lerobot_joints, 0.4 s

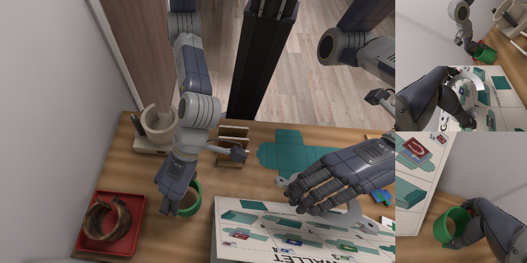R joints -9 13 -19 79 -20 -63 43, 509 -72 123, -1 0 -100, 99 -17 -1, 88, tips 15 -5 125, 24 98 125, 6 99 125, -9 40 61, -21 39 55. L joints -1 0 23 109 48 -81 -88, 447 195 251, 44 -2 -90, -41 88 -22, 96, tips 15 23 118, 21 -110 122, 4 -110 123, -13 -106 122, -27 -101 104. Torso joints 743. Base. Camera 605 14 640, -46 -19 -86, -35 94 -2
{"right_j1.pos": -8.8, "right_j2.pos": 12.8, "right_j3.pos": -19.5, "right_j4.pos": 78.9, "right_j5.pos": -20.1, "right_j6.pos": -62.6, "right_j7.pos": 43.3, "right_grip.pos": 92, "right_thumb_x.pos": 15.1, "right_thumb_y.pos": -4.6, "right_thumb_z.pos": 124.6, "right_index_x.pos": 24.0, "right_index_y.pos": 98.3, "right_index_z.pos": 125.5, "right_middle_x.pos": 5.8, "right_middle_y.pos": 98.5, "right_middle_z.pos": 125.4, "right_ring_x.pos": -9.4, "right_ring_y.pos": 40.0, "right_ring_z.pos": 60.9, "right_little_x.pos": -20.5, "right_little_y.pos": 39.4, "right_little_z.pos": 55.3, "left_j1.pos": -1.2, "left_j2.pos": -0.1, "left_j3.pos": 23.1, "left_j4.pos": 108.7, "left_j5.pos": 47.9, "left_j6.pos": -81.5, "left_j7.pos": -87.9, "left_grip.pos": 100, "left_thumb_x.pos": 15.1, "left_thumb_y.pos": 22.9, "left_thumb_z.pos": 117.7, "left_index_x.pos": 21.2, "left_index_y.pos": -110.1, "left_index_z.pos": 122.1, "left_middle_x.pos": 4.3, "left_middle_y.pos": -109.6, "left_middle_z.pos": 123.4, "left_ring_x.pos": -12.8, "left_ring_y.pos": -105.7, "left_ring_z.pos": 122.2, "left_little_x.pos": -27.4, "left_little_y.pos": -101.0, "left_little_z.pos": 104.1, "t1.pos": 743.1, "forward.pos": 0.0, "left.pos": 0.0, "turn_left.pos": 0.0}

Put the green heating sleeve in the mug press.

{"right_j1.pos": -6.7, "right_j2.pos": 19.2, "right_j3.pos": -18.0, "right_j4.pos": 87.8, "right_j5.pos": -12.6, "right_j6.pos": -74.2, "right_j7.pos": 30.8, "right_grip.pos": 76, "right_thumb_x.pos": 16.0, "right_thumb_y.pos": 19.4, "right_thumb_z.pos": 126.3, "right_index_x.pos": 23.1, "right_index_y.pos": 85.4, "right_index_z.pos": 127.1, "right_middle_x.pos": 5.9, "right_middle_y.pos": 86.7, "right_middle_z.pos": 125.4, "right_ring_x.pos": -9.4, "right_ring_y.pos": 40.0, "right_ring_z.pos": 57.3, "right_little_x.pos": -20.5, "right_little_y.pos": 39.4, "right_little_z.pos": 53.3, "left_j1.pos": -1.2, "left_j2.pos": -0.1, "left_j3.pos": 23.1, "left_j4.pos": 108.8, "left_j5.pos": 47.9, "left_j6.pos": -81.5, "left_j7.pos": -87.8, "left_grip.pos": 100, "left_thumb_x.pos": 12.6, "left_thumb_y.pos": 12.9, "left_thumb_z.pos": 120.7, "left_index_x.pos": 18.7, "left_index_y.pos": -95.5, "left_index_z.pos": 126.5, "left_middle_x.pos": 5.2, "left_middle_y.pos": -103.7, "left_middle_z.pos": 124.4, "left_ring_x.pos": -10.3, "left_ring_y.pos": -99.6, "left_ring_z.pos": 123.6, "left_little_x.pos": -27.8, "left_little_y.pos": -102.2, "left_little_z.pos": 103.2, "t1.pos": 743.1, "forward.pos": -0.2, "left.pos": 0.1, "turn_left.pos": 0.0}
